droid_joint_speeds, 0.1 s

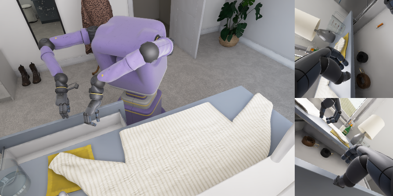R joints 104 47 -111 107 -152 30 -111, 621 -153 216, 29 17 -94, 80 50 34, 54, tips 17 5 105, 26 75 107, 7 75 107. L joints 127 8 -128 90 67 -60 79, 644 71 264, 11 29 -95, -99 15 -7, 17, tips 17 -24 105, 26 -57 107, 7 -57 107. Torso joints 206. Camera 1089 564 963, -68 -30 -67, -39 92 -3

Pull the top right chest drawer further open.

[-0.30, -0.03, 0.11, -0.12, -0.29, -0.04, 0.09, 0.33, 0.000, 0.000, 0.000, 0.000, 0.000, 0.000, 0.000, 0.000, 0.000, 0.00, 0.00, 0.00, 0.00, 0.00, 0.00, 0.00, 0.80, 0.000, 0.000, 0.000, 0.000, 0.000, 0.000, 0.000, 0.000, 0.000, 0.000]
